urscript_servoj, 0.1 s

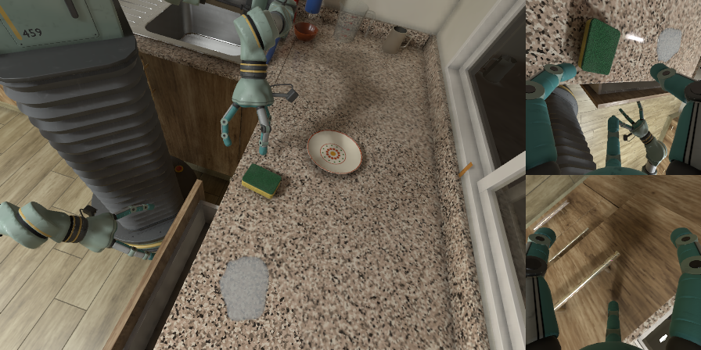R joints 40 27 -61 90 -127 62 129, 491 -2 131, 13 66 -74, 17 72 67, 142, tips 0 -82 147, 71 41 147, -71 41 147. L joints 42 70 -35 127 -138 92 18, 471 327 362, 49 -19 -85, 87 0 50, 100, tips 0 58 147, 51 -29 146, -50 -29 147. Torso joints 425. Camera 828 106 845, -44 34 -83, 46 88 11
servoj([0.6921, 0.4782, -1.0696, 1.5716, -2.2170, 1.0880, 2.2573]) # right
rq_move(0) # right
set_thumb([0.000, -0.082, 0.147]) # right
set_index([0.071, 0.041, 0.147]) # right
set_middle([-0.071, 0.041, 0.147]) # right
servoj([0.7389, 1.2262, -0.6152, 2.2236, -2.4159, 1.6048, 0.3226]) # left
rq_move(75) # left
set_thumb([0.000, 0.058, 0.147]) # left
set_index([0.051, -0.029, 0.146]) # left
set_middle([-0.050, -0.029, 0.147]) # left
set_torso([0.425])

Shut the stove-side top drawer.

servoj([0.7339, 0.4016, -1.0767, 1.4628, -2.2024, 1.0915, 2.2243]) # right
servoj([0.7363, 1.2265, -0.6147, 2.2194, -2.4142, 1.6005, 0.3202]) # left
set_index([0.050, -0.029, 0.146]) # left
set_middle([-0.051, -0.029, 0.146]) # left
